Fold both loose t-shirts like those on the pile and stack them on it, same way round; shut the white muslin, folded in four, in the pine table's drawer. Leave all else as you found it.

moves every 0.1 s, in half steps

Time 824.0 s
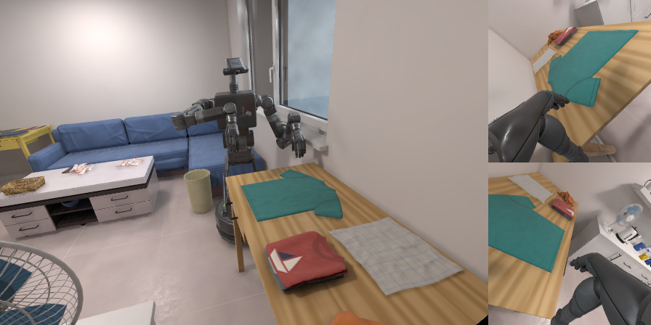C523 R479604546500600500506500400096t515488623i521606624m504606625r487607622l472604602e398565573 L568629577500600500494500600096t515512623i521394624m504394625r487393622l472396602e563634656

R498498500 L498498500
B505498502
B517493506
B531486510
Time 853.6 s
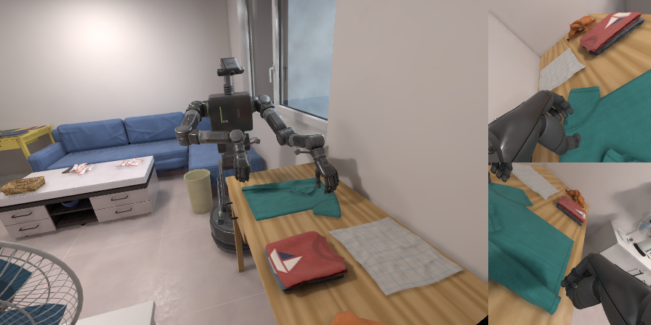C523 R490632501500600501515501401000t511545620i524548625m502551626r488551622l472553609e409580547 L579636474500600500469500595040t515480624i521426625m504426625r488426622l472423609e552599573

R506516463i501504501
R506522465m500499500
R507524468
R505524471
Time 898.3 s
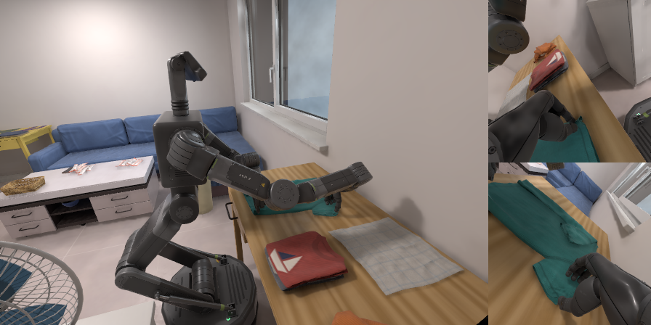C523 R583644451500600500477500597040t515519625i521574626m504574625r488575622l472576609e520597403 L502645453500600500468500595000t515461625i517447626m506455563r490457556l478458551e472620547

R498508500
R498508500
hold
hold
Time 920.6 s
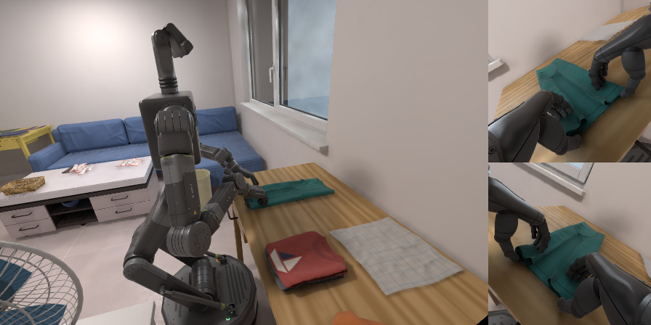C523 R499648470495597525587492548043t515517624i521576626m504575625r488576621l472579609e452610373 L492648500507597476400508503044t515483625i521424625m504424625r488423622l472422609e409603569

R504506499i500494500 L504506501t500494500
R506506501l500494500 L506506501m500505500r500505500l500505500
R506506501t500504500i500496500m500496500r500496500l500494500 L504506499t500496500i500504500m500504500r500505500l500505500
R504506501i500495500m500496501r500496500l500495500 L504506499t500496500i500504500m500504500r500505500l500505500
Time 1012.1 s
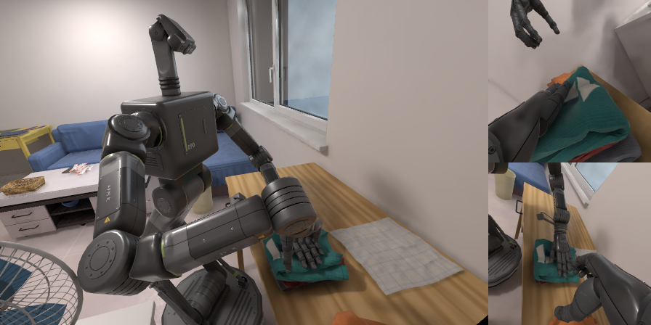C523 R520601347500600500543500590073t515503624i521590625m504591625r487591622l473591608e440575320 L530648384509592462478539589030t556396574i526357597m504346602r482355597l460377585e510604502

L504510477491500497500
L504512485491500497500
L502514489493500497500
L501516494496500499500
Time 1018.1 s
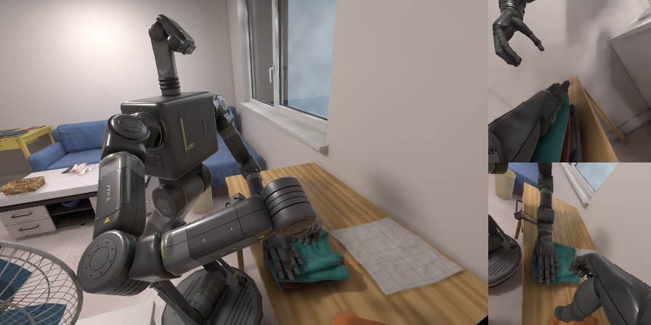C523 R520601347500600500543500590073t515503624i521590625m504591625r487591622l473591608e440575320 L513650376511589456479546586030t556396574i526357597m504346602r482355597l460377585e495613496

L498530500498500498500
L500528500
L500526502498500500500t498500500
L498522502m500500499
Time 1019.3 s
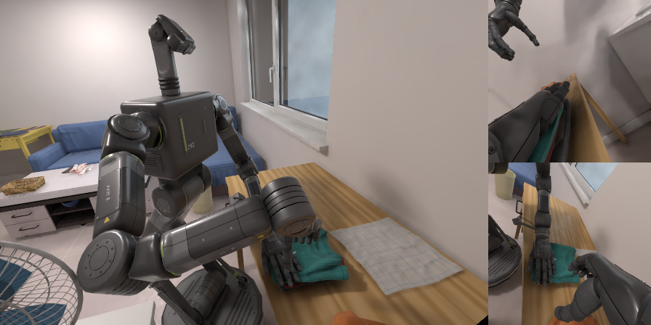C523 R520601348500600500543500590073t515503624i521590625m504591625r487591622l473591608e440575320 L512655375512588454479547585030t555396574i527356596m505347601r483355597l460376584e492614495

Lm500498496l501503503
Lt501500500m500501502
Lm500501504l501503503
Lm500502504l501503504
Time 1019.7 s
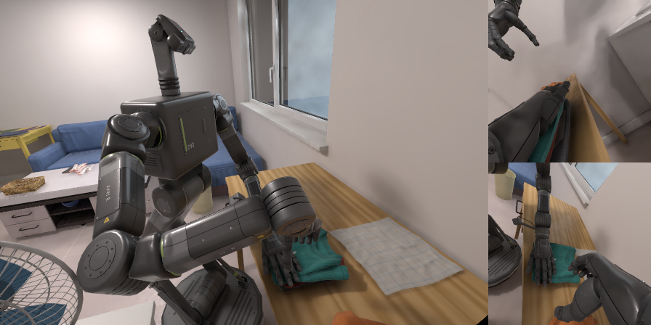C523 R520601347500600500543500590073t515503624i521590625m504591625r487591622l473591608e440575320 L512655375512588454479547586030t556396574i527356597m505347601r483355597l460377584e492614495

L499498504i499501500
L499478506502500502500i499501500m499500500r500501502
L501456506502500502500i499500499
L501440506504500501500i500501499r500501500
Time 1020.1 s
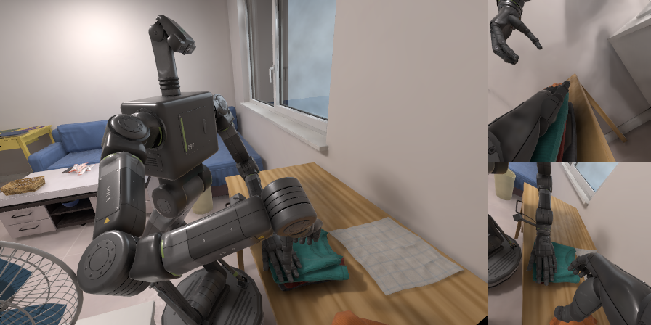C523 R520601347500600500543500590073t515503624i521590625m504591625r487591622l473591608e440575320 L512649376512589456479546586028t556396574i526359600m504347602r483355598l461379588e494613496

L499434506504500501500i500501500r500499498l500499499
L498434511507500503500i501497496l499498498
L496436515507498503500r500497497l499498497e525488504
L497436521509494503500
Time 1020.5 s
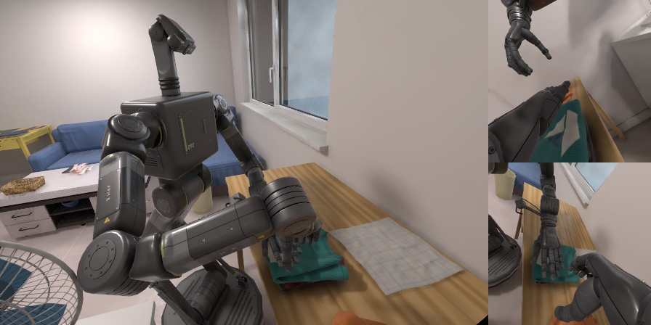C523 R520601347500600500543500590073t515503624i521590625m504591625r487591622l473591608e440575320 L512637378511591460477541588028t556396574i526360601m504347602r483356599l460378586e498611497

L496436527509492503500l500499498
L496436535511488502500i500501500r499498497l500498498
L497440543513486504500i500497496r500499499
L495444547513482504500r500501500
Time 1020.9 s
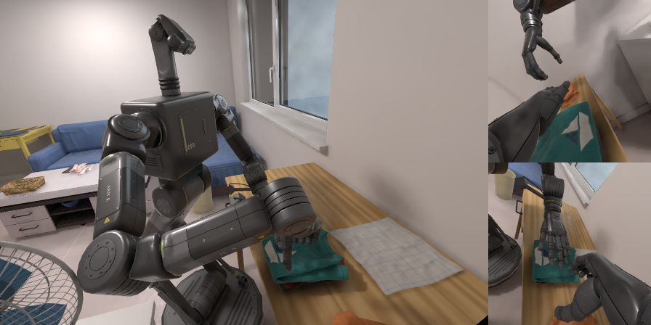C523 R520601347500600500543500590073t515503624i521590625m504591625r487591622l473591608e440575320 L511624386511594469468534589028t556396574i526361602m504347602r482353596l460377585e500611498

L496452551513480504500l499498498
L494458554513480506500r500501501
L495464556513480506500
L496470553513480506500i500501500
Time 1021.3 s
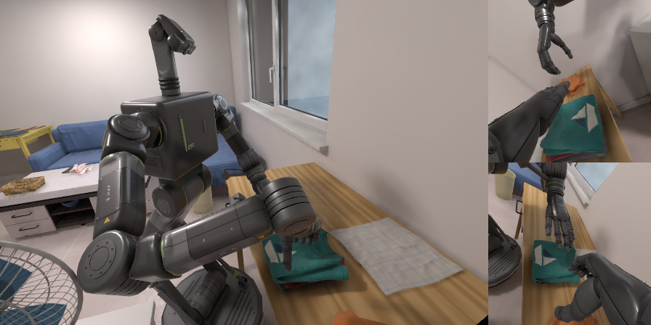C523 R520601347500600500543500590073t515503624i521590625m504591625r487591622l473591608e440575320 L510617397512597478454525586028t556396574i526359600m504347602r483355597l460377585e498611499

L496478549511480506500i500497496
L497482543509482507500e502500500
L497488531507490505500e504498501
L501494516504496501500i501497496
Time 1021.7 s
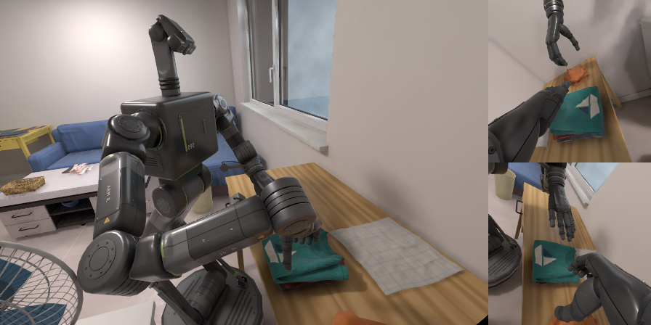C523 R520601347500600500543500590073t515503624i521590625m504591625r487591622l473591608e440576320 L510614405510598485445518582028t556396574i526359600m504347602r483355597l460377585e498611499

L501498504i500501500
Li501497496
hold
R502498500500502500500t500505500i500496500m500496500r500497500l500497501
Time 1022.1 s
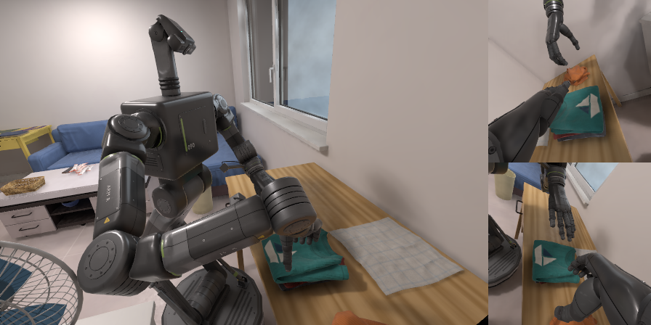C523 R520601347500600500543500590073t515503624i521590625m504590625r487591622l473591609e440575320 L510614404510598486445518582028t556396574i527359601m504347602r483355597l460377585e498611499

R509500492500506500500t501506500i500498500m500498500r500495500
R518502483500512500500t500502500i500499500m500499500r500500499l500498500 Li500501500
R522506476500516500500t500502500i500499500m500499500r500497500 Li500497497
R526506474500518500500t500511500i500493500m500496500l500501499
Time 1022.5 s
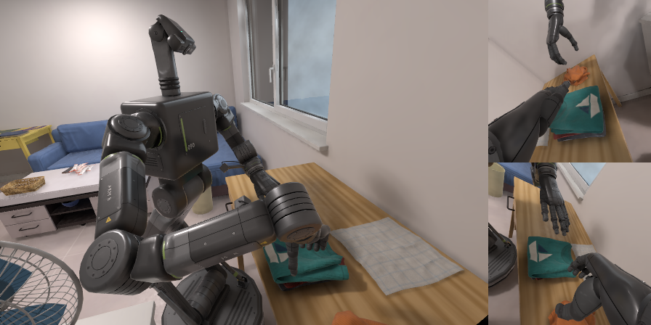C523 R523602343500600501551500586066t515507624i521588625m504588625r487588621l473585610e441575320 L510614404510598486445518582028t556396574i526360601m504347602r483355597l460377585e498611499

R527508469500520500500t500501500i500497500m500497500
R531508467498522500500t500499500r500499500 Li500500499
R533508464498524500500l499504499 Li500500499
R534508462498526498500
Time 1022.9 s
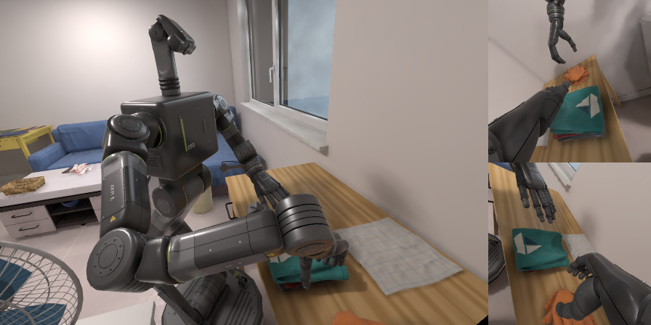C523 R530604336500600500564500577062t515508624i521585625m504585625r488586622l473586610e443575321 L510614404510598486445518582028t556396574i526360601m504347602r483355597l460377585e498611499

R536508460500526498500 Li500497496
R538510459500528500500l499503499
R538510459500528500500
R538510457498528500500
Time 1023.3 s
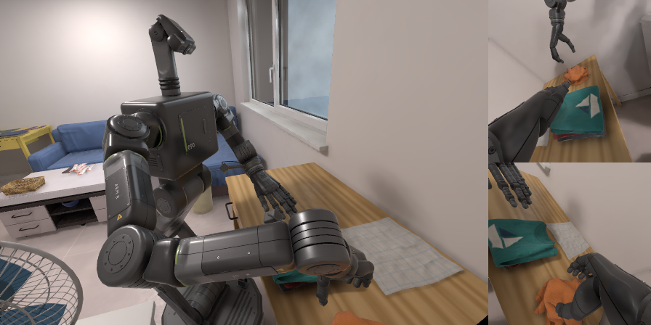C523 R538607327500600501578500563062t515508624i521585625m504585625r488586622l473588610e447574322 L510614404510598486445518582028t556396574i526360601m504347602r483355597l460377585e498611499

R538508457498528498500
R538510459498528498500
R538510459500528498500
R538508459500528500500
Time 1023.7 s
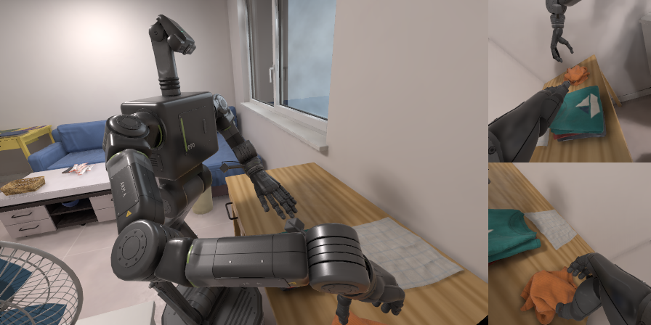C523 R546609318500600501589500546062t515508624i521585625m504585625r488586622l473588610e452573324 L510614404510598486445517582028t556396574i526360601m504347602r483355597l460377585e498611499

R536508460498526500500
R534508462498524500500
R533508464498524498500
R531506467498522498500
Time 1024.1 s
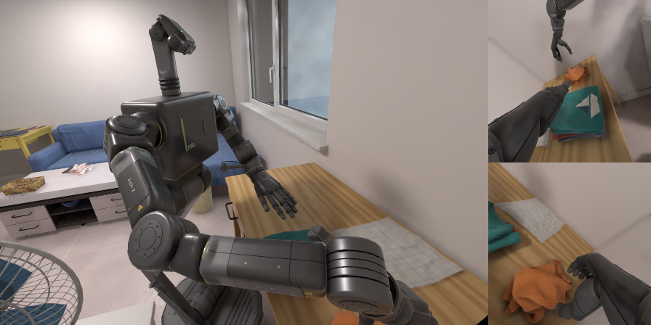C523 R553612310500600500595500530062t515508624i521585625m504585625r488586622l473588610e459571327 L510614404510598486445517582028t556396574i526360601m504347602r483355597l460377585e498611499

R527506469500522500500
R526504472500520500500
R522504476498516500500
R518502483498512498500
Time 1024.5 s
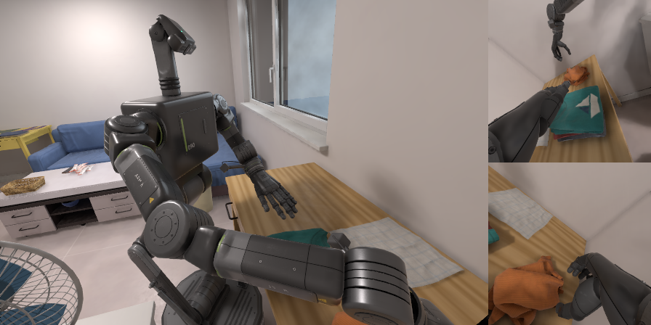C523 R558613304499600500598500518062t515508624i521585625m504585625r488586622l473588610e465567329 L510614404510598486445517582028t556396574i526360601m504347602r483355597l460377585e498611499

R509500492
hold
hold
R498496502500502500500
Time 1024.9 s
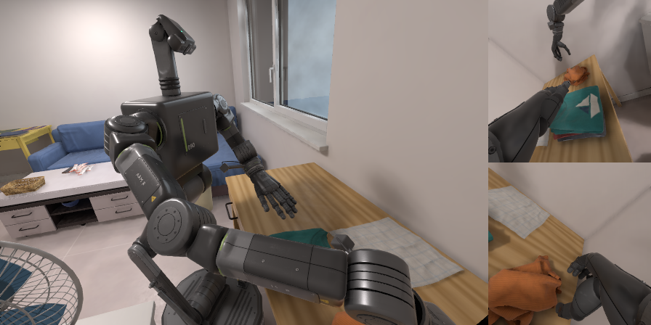C523 R559613303500600500599500516062t515508624i521585625m504585625r488586622l473588610e466566330 L510614404510598486445517582028t556396574i526360601m504347602r483355597l460377585e498611499

R498496500
R496498499 B500500502
R491498497 B500500503
R489498496500502500500 B500500505
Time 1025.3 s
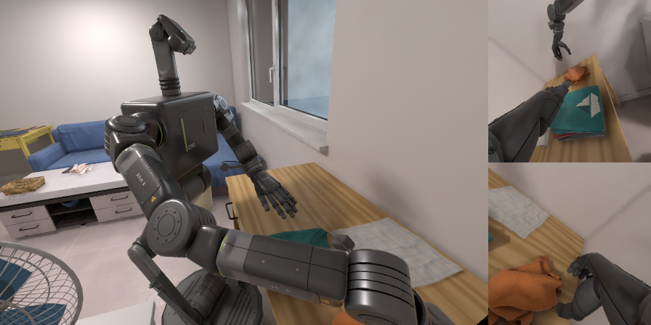C523 R559614303500600500599500516062t515508624i521585625m504585625r488586622l473588610e466567330 L510614405510598486444517581028t556396574i526360601m504347602r483355597l460377585e498611499

R487496492 B500499506
R484496488498504500500 B500499508
R480496487500504500500 B500499509
R477496485500504500500 B500500510
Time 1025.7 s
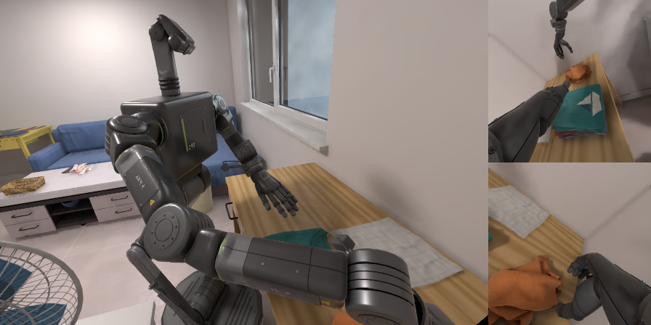C523 R559613303500600500599500516062t515508624i521585625m504585625r488586622l473588610e465568328 L511614406510598486442517580028t556396574i526360601m504347602r483355597l460377585e496611500

R475496484500504500500 B500500511
R473498482500506500500 B500499513
R470498478500506500500 B500499515
R466498475500506500500 B500499516
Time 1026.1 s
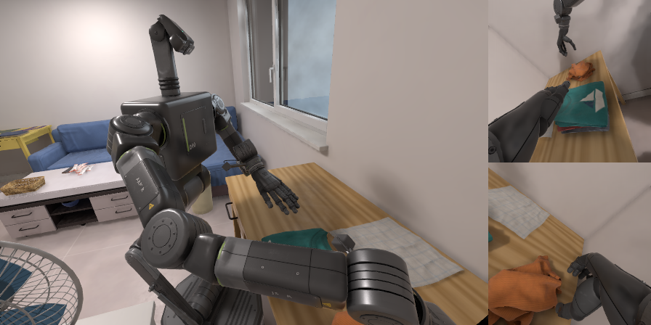C523 R559614303500600500599500516062t515508624i521585625m504585625r488586622l473588610e465569326 L512614409511598486439517577028t556396574i526360601m504347602r483355597l460377585e494611502

R463496473500508500500 B500499516
R463496473500508500500 B500499517
R461496472500508500500e462500476 B499499518
R459496470500508500500 B499498520
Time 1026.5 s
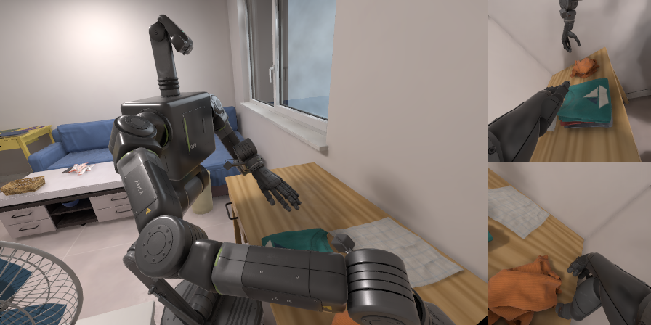C523 R559613303500600500599500515062t515508624i521585625m504585625r488586622l473588610e463571323 L514614413512598487435517574028t556396574i526360601m504347602r483355597l460377585e491611505

R454498467500508500500 B500498521
R454498465500510500500 B500499521
R456498465500510500500 B500499521
R454496467500510500500 B500499523
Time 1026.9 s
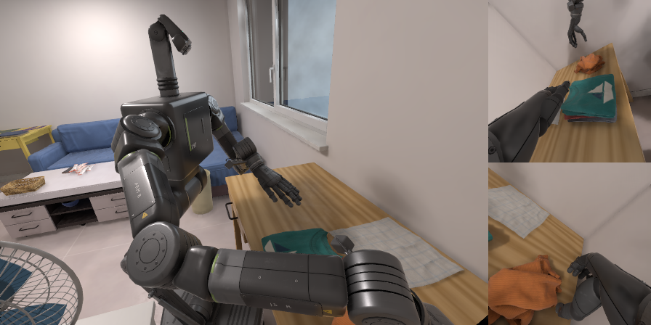C523 R559613303500600500599500515062t515508624i521585625m504585625r488586622l473588610e462571319 L515614418512598488430517570028t556396574i526360601m504347602r483355597l460377585e486611508

R452496465500510500500 B500498523
R450498464500510500500 B500498523
R449498460500510500500 B500498524
R449498460500510500500 B500499525
